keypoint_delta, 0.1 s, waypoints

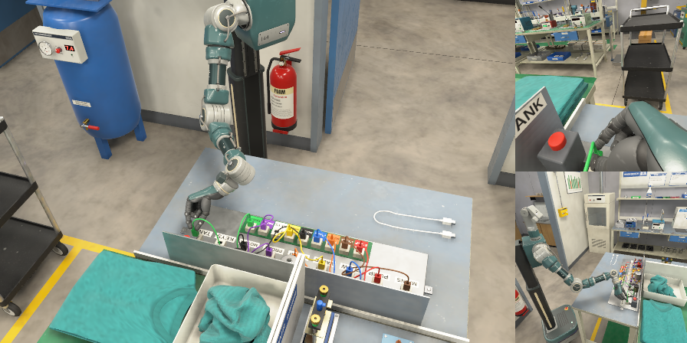R -254 1129 980, -24 73 -64, -94 -1 34, 0, tips 16 37 125, 16 58 126, 7 43 75, -10 40 66, -22 39 59. Base. Camera 2003, -4 68 73, 100 5 0

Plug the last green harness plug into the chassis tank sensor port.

R500500500500500500500500500t499506499i500495500m500500500r500500500l500500501 B500500500
